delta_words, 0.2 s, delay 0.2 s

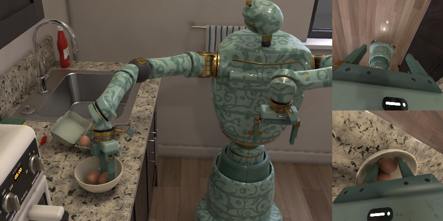R -183 741 877, 5 96 -29, 51 -28 -81, 54. L 363 677 984, 0 100 0, -100 0 8, 110. Camera 781, 0 50 87, 100 0 0

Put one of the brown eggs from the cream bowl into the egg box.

R down 3 near 1 tipnear 1 close 8 L left 1
